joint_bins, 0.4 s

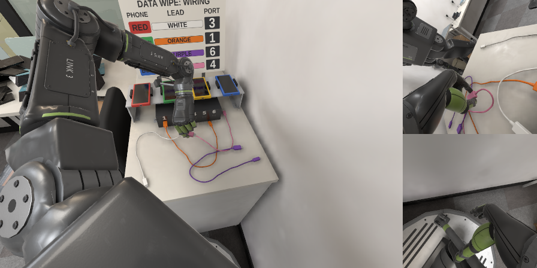R joints -17 3 0 27 26 -1 65, 43 -219 411, 13 57 -81, 9 -82 -57, 96, tips 15 -12 123, 21 106 124, 4 106 125, -13 107 122, -28 104 102. L joints -58 127 27 91 -32 78 22, 374 326 964, 12 -26 -96, 92 38 1, 5, tips 15 -33 124, 16 -61 125, 6 -45 62, -10 -43 55, -22 -42 51. Torso joints 468. Base. Head 37 50. Camera 83 47 1432, 52 38 -77, 60 -80 0

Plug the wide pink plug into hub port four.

128 128 127 128 128 128 128 255 128 128 128 128 128 128 128 128 128 128 128 128 128 128 128 145 107 112 143 145 78 188 0 128 128 128 128 128 128 128 128 128 128 128 128 128 128 128 128 128 128 128 128 128
